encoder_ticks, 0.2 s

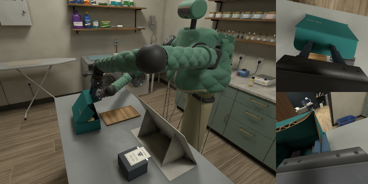R joints 39 32 -61 107 -20 -58 75, 863 -66 125, 97 10 -23, 9 -100 -4, 2. L joints 101 31 -111 106 73 -71 88, 804 53 225, 35 5 -94, 14 -99 0, 60. Torso joints 803. Base. Camera 782 1048 715, -26 -86 -44, -96 28 3
2493,2417,1353,3265,1818,1385,2900,2,3196,2399,788,3258,2878,1242,3050,60,803,0,0,2048

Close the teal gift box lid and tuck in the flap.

2497,2417,1353,3265,1833,1378,2893,0,3176,2395,767,3273,2779,1256,3104,60,802,0,0,2048
